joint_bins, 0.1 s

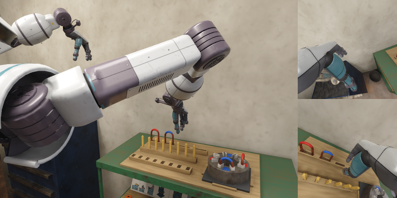R joints -41 129 32 96 66 -41 79, 789 -428 170, 1 0 -100, 94 -34 1, 13, tips 22 34 153, 23 82 155, 9 54 92. L joints 130 41 -81 88 -100 90 -134, 771 179 592, 0 0 -100, -100 0 0, 119, tips 21 14 152, 30 -130 154, 6 -130 154. Torso joints 528. Base. Camera -310 -597 582, 93 30 -20, 30 -95 -3

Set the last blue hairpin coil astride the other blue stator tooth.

123 137 132 120 133 128 129 29 128 128 128 128 128 128 128 128 128 128 128 128 128 128 128 128 255 128 128 128 128 128 128 128 128 128 128 128 128 128
